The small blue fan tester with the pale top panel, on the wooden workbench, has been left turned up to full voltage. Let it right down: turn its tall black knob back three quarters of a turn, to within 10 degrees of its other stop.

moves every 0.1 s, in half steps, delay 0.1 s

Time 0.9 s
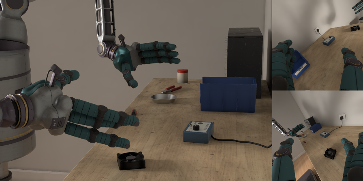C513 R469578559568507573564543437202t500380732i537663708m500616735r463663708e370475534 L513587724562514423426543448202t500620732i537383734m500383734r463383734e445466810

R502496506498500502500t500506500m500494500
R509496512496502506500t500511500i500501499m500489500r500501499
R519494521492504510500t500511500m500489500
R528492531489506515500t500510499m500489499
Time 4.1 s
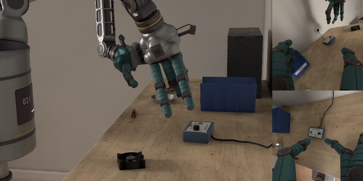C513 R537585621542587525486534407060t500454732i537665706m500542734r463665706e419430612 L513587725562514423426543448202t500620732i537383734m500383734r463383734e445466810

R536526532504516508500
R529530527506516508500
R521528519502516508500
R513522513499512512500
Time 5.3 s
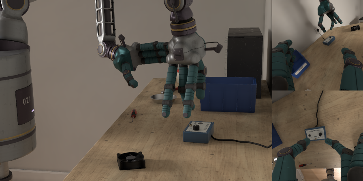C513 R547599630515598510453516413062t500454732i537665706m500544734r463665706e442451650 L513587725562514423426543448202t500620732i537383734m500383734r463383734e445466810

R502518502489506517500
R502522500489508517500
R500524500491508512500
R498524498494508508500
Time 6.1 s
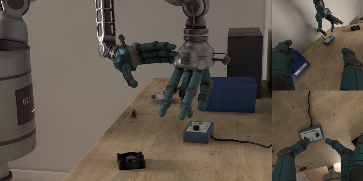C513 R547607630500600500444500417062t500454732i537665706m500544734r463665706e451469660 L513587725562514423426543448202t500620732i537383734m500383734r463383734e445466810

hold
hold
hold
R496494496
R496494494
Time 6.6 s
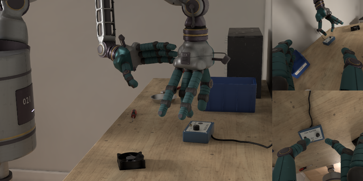C513 R547607630500600500444500417062t500454732i537665706m500544734r463665706e451468660 L513587725562514423426543448202t500620732i537383734m500383734r463383734e445466810

hold
hold
hold
R498510500t500505500m500496501
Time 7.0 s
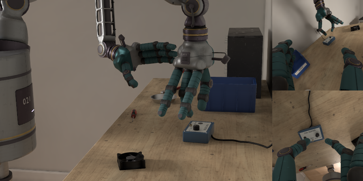C513 R547606630500600500444500417062t500454732i537665706m500544734r463665706e451468660 L513587725562514423426543448202t500620732i537383734m500383734r463383734e445466810

R498524500t500511500m500490501
R498538498t500512500m500489500
R500542498500500500500t500512500m500487500e516544505
R500540500t500512500m500487500e516542503
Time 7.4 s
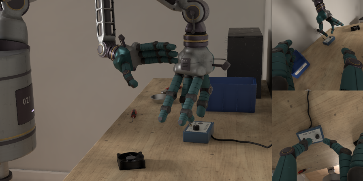C513 R547614630499600500444500417039t500465732i537665706m500533735r463665706e453474660 L513587725562514423426543448202t500620732i537383734m500383734r463383734e445466810

R500534500t500512500m500488500
R498520498t500508500m500493500
R496512498t500504499i500498501m500493498r500498501
Rt500508497i500494505m500486495r500494505
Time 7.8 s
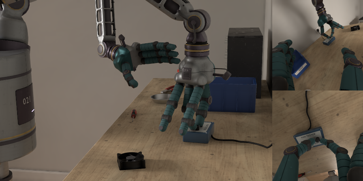C513 R547620630499600500444499417019t500475732i537664707m500522735r463664707e454477660 L513587725562514423426543448202t500620732i537383734m500383734r463383734e445466810

Rt500512495i500490508m500478491r500490508
R498498500t500513495i500490508m500478491r500490508
Rt500514495i500490508m500478491r500490508
Ri500490507r500490507
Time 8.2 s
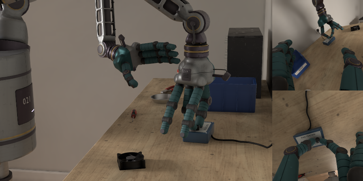C513 R547620630500600500444500417015t500477731i537654715m500520734r463654715e454477660 L513587725562514423426543448202t500620732i537383734m500383734r463383734e445466810

Rt500513495i500489507r500489507
Ri500489507r500489507
Ri500489507r500489507
Ri500489506r500489506
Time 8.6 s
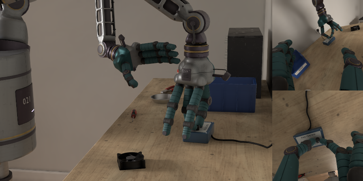C513 R547620630500600500444500417015t500477731i537639725m500520734r463639725e454477660 L513587725562514423426543448202t500620732i537383734m500383734r463383734e445466810

Ri500489506r500489506
R498496500500496500500
R498496498500480500500i500493503r500493503
R498498498500456500500
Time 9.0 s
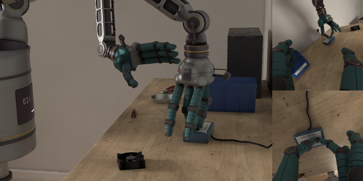C513 R547620630500600500450499414015t500477731i537628731m500520734r463628731e454477659 L513587725562514423426543448202t500620732i537383734m500383734r463383734e445466810

R500498498500426500500
R500496498500404500500
R502496498502396500500
R502496498502394500500
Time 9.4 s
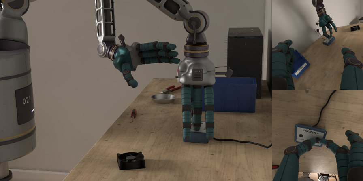C513 R548620630500600499514499401015t500477731i537625732m500520734r463625732e454475653 L513587725562514423426543448202t500620732i537383734m500383734r463383734e445466810

R500496498502394500500
R500496500502396500500
R500496500500396500500e504508468
R500496502500396500500
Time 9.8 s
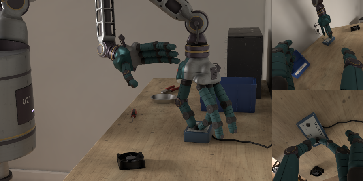C513 R548620630500600499582500442015t500477731i537625732m500520734r463625732e454473645 L513587724562514423426543448202t500620732i537383734m500383734r463383734e445466810

R498496502500396500500
R498496500502396500500
R496496500502396500500
R496496500500396500500
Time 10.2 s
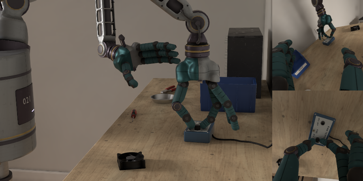C513 R549620631500600500598500520015t500477731i537625732m500520734r463625732e453472636 L513587725562514423426543448202t500620732i537383734m500383734r463383734e445466810

R496496502500396500500
R496496502500396500500
R496496498500398500500
R494496498500398500500e503516472
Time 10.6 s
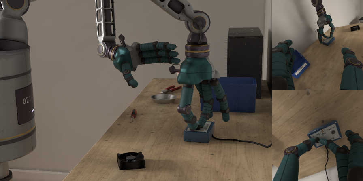C513 R548620631500600500553500585015t500477731i537625732m500520734r463625732e453473628 L513587725562514423426543448202t500620732i537383734m500383734r463383734e445466810

R494496498500396500500
R494496498500396500500
R496496496502396500500
R496496496502398500500
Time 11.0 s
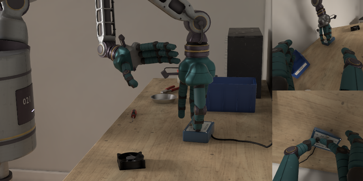C513 R548620631499600499485501599015t500477731i537625732m500520734r463625732e452474623 L513587725562514423426543448202t500620732i537383734m500383734r463383734e445466810

R496498496502402498500
R496496498502412498500
R496496496500430498500
R496498496500446500500
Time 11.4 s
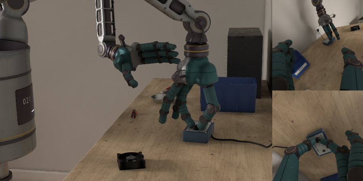C513 R548620631500600500424500565015t500477731i537625732m500520734r463625732e451476615 L513587725562514423426543448202t500620732i537383734m500383734r463383734e445466810

R496496498502462500500
R496496498502476500500
hold
hold
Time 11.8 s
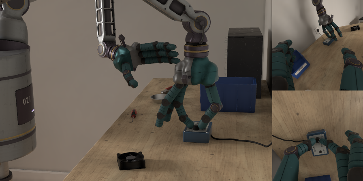C513 R547620631500600500409500542015t500477731i537625732m500520734r463625732e451477612 L513587724562514423426543448202t500620732i537383734m500383734r463383734e445466810

hold
R496496500500500500500
hold
R496496502
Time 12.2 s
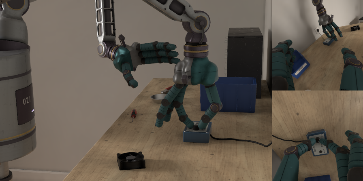C513 R547620631500600500410500543015t500477731i537625732m500520734r463625732e451477612 L513587725562514423426543448202t500620732i537383734m500383734r463383734e445466810

R496496502
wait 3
Rt500510497i500499500m500484494r500499500
R496494500t500503499i500499500m500494498r500499500
Rt500499500i500501500m500501500r500501500
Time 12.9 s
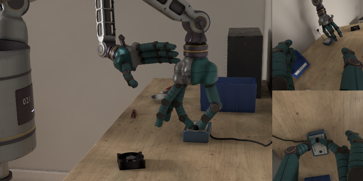C513 R547620631500600500410500543015t500477731i537624732m500520734r463624732e451477612 L513587725562514423426543448202t500620732i537383734m500383734r463383734e445466810

R498494498t500499500i500501500m500501500r500501500
R498494498t500499500m500502500
R498494498t500498499m500502499
R498486498t500494500i500507497m500506500r500507497
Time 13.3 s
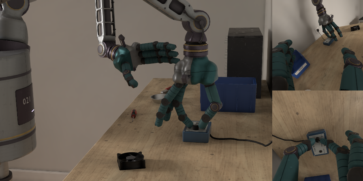C513 R547620631500600500409500543019t500475732i537625732m500523735r463625732e451477612 L513587725562514423426543448202t500620732i537383734m500383734r463383734e445466810

R496472498500500498500t500488500i500521488m500511500r500521488
R486446499500500492500t500484500i500522487m500516500r500522487
R474426499499500484500t500484500i500521486m500516500r500521486
R462418498499500474500i500517488r500517488e436396467
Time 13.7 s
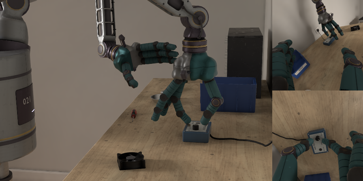C513 R546613631504600499410504543045t500462731i537645721m500536734r463645721e445465610 L514587724562514423426543448202t500620732i537383734m500383734r463383734e445466810

R454420498499500470500i500513490r500513490e426402454
R450426500498498468500i500510493r500510493e420406464
R450430500498498468500i500506495r500506495e420402496
R452444504501498472500
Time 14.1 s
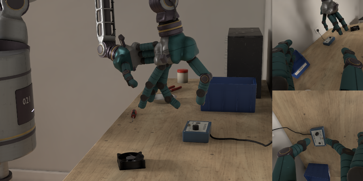C513 R539598631526597497413524542061t500454732i537661709m500544734r463661709e431446605 L513587725562514423426543448202t500620732i537383734m500383734r463383734e445466810

R462458504501500478500i500501499r500501499
R476478501499500488500i500501499
R490492498
hold
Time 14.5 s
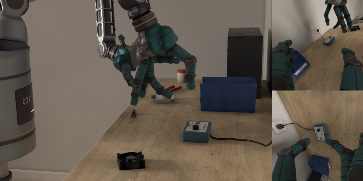C513 R532589633544590498419541542062t500454732i537664707m500544734r463664707e418429612 L513587725562514423426543448202t500620732i537383734m500383734r463383734e445466810

hold
hold
hold
R496496500
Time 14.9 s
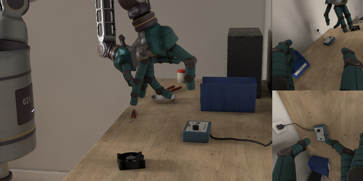C513 R532589632543590498418540542062t500454732i537664707m500544734r463664707e419430611 L513587724562514423426543448202t500620732i537383734m500383734r463383734e445466810

R496496500
hold
hold
R498498498
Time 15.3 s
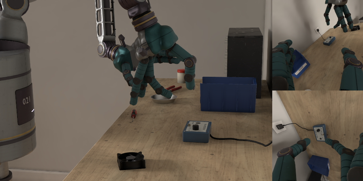C513 R532589633542591498418540542062t500454732i537664707m500544734r463664707e419430611 L513587725562514423426543448202t500620732i537383734m500383734r463383734e445466810

hold
hold
hold
hold
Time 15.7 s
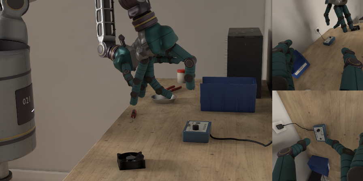C513 R532589633542591498418539542062t500454732i537664707m500544734r463664707e419430611 L513587725562514423426543448202t500620732i537383734m500383734r463383734e445466810

hold
hold
hold
hold
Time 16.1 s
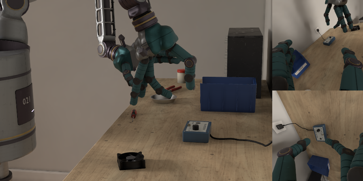C513 R532589633542591498418539542062t500454732i537664707m500544734r463664707e419430611 L513587725562514423426543448202t500620732i537383734m500383734r463383734e445466810

done
